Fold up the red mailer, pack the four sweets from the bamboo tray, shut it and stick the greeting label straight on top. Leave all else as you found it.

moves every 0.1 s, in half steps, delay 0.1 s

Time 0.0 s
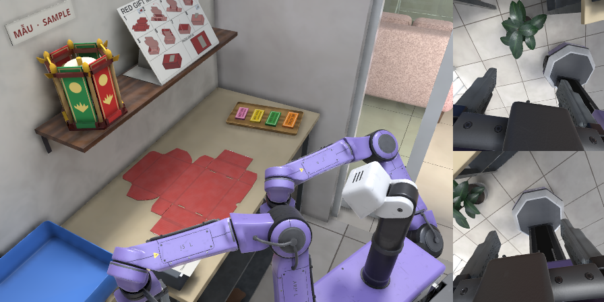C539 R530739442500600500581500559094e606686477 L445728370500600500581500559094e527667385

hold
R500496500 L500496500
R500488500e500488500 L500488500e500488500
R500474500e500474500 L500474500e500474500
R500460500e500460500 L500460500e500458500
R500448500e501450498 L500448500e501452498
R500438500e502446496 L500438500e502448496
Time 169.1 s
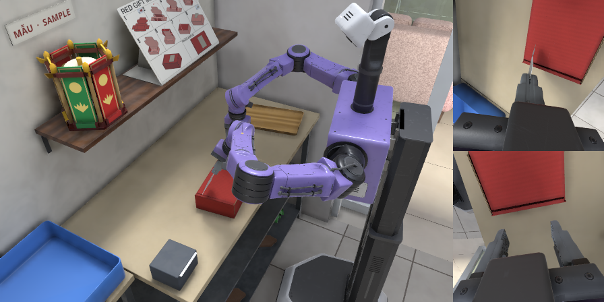C539 R504749567500600500408500538066e567683621 L483739516456588518581548466000e511666424

L533508583510500520500
L528508574510500520500
L526508564509500518500
L524508556508500515500
L515506537505502512500
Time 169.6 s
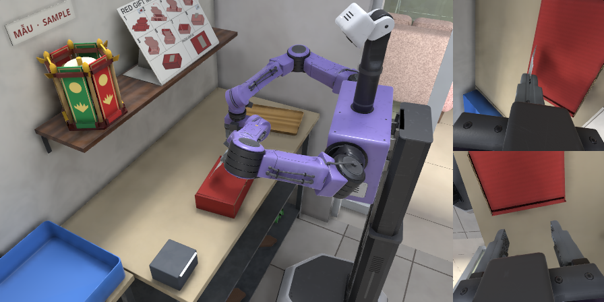C539 R504749567500600500408500538066e567683621 L490741534444579523574561470000e507664443

L507502517
hold
hold
hold
hold
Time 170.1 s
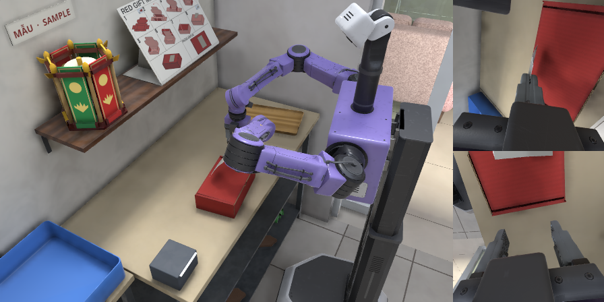C539 R504749567500600500408500538066e567683621 L491741537441577525571564471000e506664449

hold
R500500500500500500462 L499512497500498500500
L500522496e494518504
L501532494502498501500
L504534493501498503500
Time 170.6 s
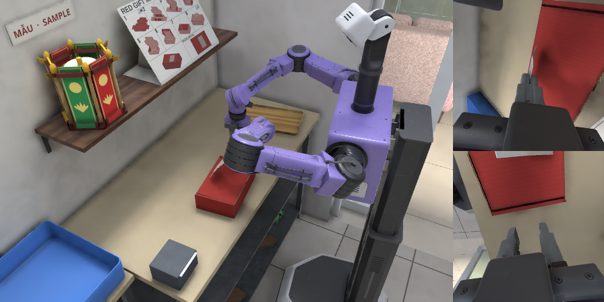C539 R504749567500600500408500538028e567683621 L491744537441577524571564471000e506665449

L508530493504498506500
L515528492505500509500
L520524492504500511500
R497500496 L522524491502500510500
R486506478 L522524491
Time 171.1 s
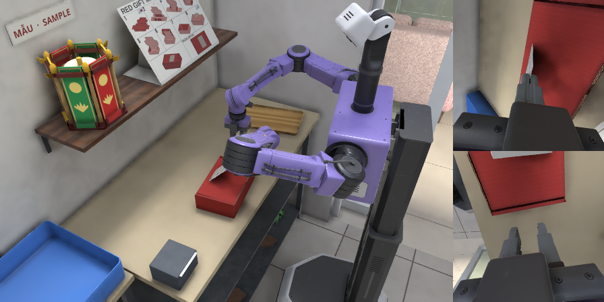C539 R504749567500600500408500538028e567683621 L494750535436573526568569473000e505669451

R472512457 L522526491503500504500
R457518432e449508446 L520526492
R447520418500498500500e439518430 L517528493503500504500
R442522409e436522417 L514530494503500508500
R442524409e442524414 L512530495504500511500
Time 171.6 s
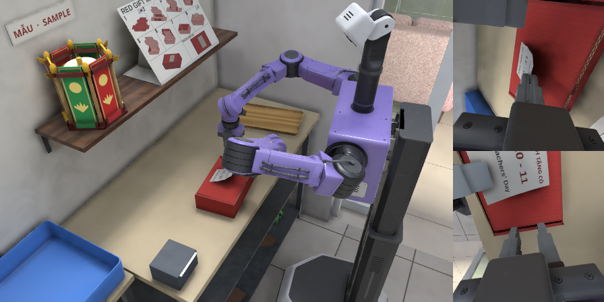C539 R496752555501600500407501538028e559684612 L498756533434570527565571475000e504671454

R447532414 L511530496505500516500
R455542420501500503500 L508528497507500517500
R472558444 L508528497506500519500
R491570469e487540467 L505528498505500516500e498538526
R501562489 L505518498504500511500e499532515
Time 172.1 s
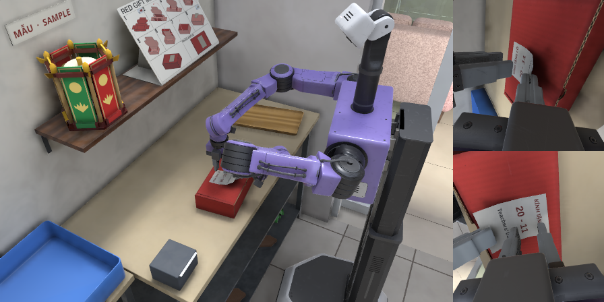C539 R486762538501600501407501537028e548689593 L500762532426560530556580478000e503677460

R503544499 Le498514504
R502522501 L502502501
hold
hold
hold
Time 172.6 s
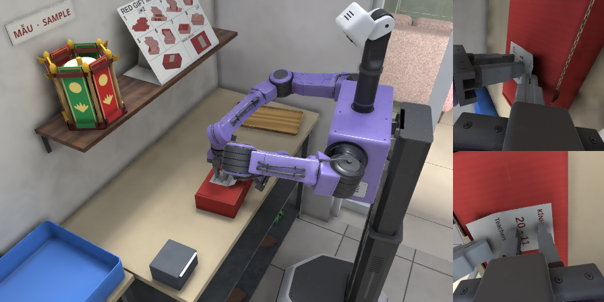C539 R487768537500600500407500537028e548694592 L501765532424558530554582479000e503681462

L500496500502500501514
hold
hold
hold
L506496496
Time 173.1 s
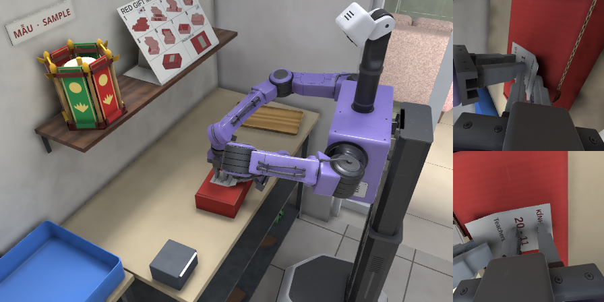C539 R487768537500600500407500537028e548694592 L500764532424557531553582479014e503681462

L517488493
R504496500 L522478482497500496500
R511480496 L519470467495500488500
R524470492 L502468441489498477500e501450416
R541474484 L481466417485498463500e512438366
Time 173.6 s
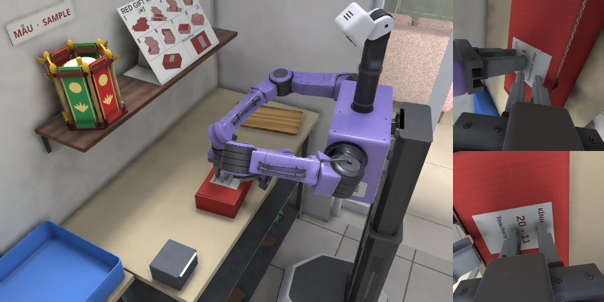C539 R487767537500600500407500537028e548693592 L504760528426561530557579477014e503678460

R547494481 L465466403482500455500e529438336
R540512482 L461466403482500451500e544448332
R526524488 L465468416484500455500e549466359
R516530495 L472474435488500465500
R507526499 L480484459492500476500
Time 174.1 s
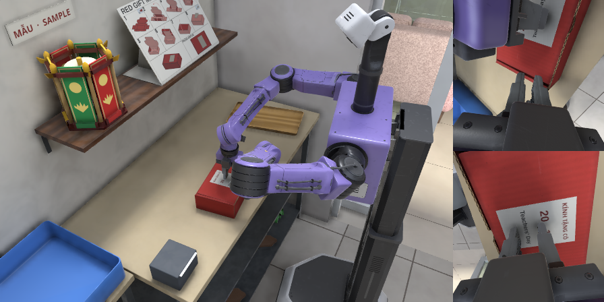C539 R496767534500600501407500537028e549691595 L497753509450584520578554469014e509667428

L490492480
hold
hold
hold
hold
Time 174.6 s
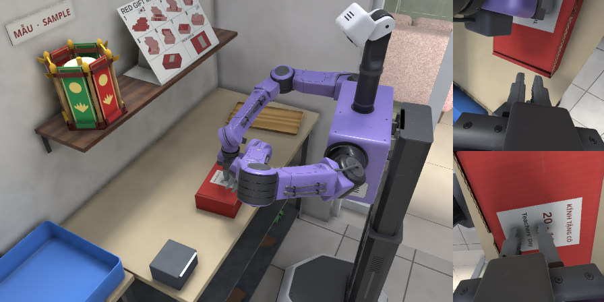C539 R496769534499600501407499537028e549692595 L495751505456588518582547468014e513666420

hold
L497500501
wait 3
R502476501499498497512e502494505 L490498484500500500540
R506444505 L478494467500500500540
R519416525 L466488443500500500540
R542410547e533446561 L460484427500500500523
